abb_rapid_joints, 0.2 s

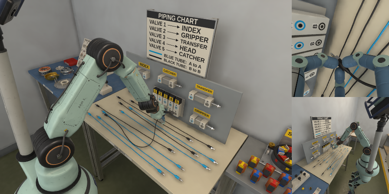R joints 7 29 117 -41 -16 -134, 579 -32 87, 64 9 -76, -76 19 -62, 10, tips 0 -13 132, 12 5 132, -12 6 132. Torso joints 289. Base. Camera -125 -561 799, 61 58 -55, 69 -72 0
MoveAbsJ [7.1,28.7,116.8,-41.1,-15.6,-133.7], vmax, fine, tool0;
g_MoveTo 10.1;
Set_thumb [0.0,-12.6,131.9];
Set_index [12.3,5.0,132.1];
Set_middle [-12.0,5.5,132.3];
Set_torso [288.5];
Set_base [0.0,0.0,0.0];

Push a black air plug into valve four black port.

MoveAbsJ [6.4,32.7,112.4,-41.4,-18.3,-136.8], vmax, fine, tool0;
g_MoveTo 0.0;
Set_thumb [0.0,-12.8,132.2];
Set_index [4.4,5.0,127.1];
Set_middle [-5.0,4.3,128.2];
